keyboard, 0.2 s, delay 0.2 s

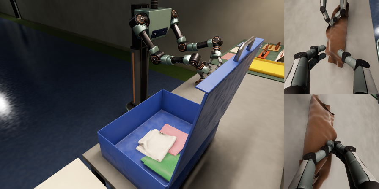R 523 596 1161, 64 75 15, 66 -44 -60, 0, tips 0 -4 145, 12 -5 144, -12 2 147. L 595 551 1277, -17 78 -61, -70 34 63, 30, tips 0 24 146, 12 -24 147, -12 -22 146. Base. Camera 1458, 0 54 84, 100 0 0

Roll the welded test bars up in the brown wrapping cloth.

R> d1 r1 s2 thumb 0 -23 10 index 0 21 7 middle 0 24 8 L> s1 x1
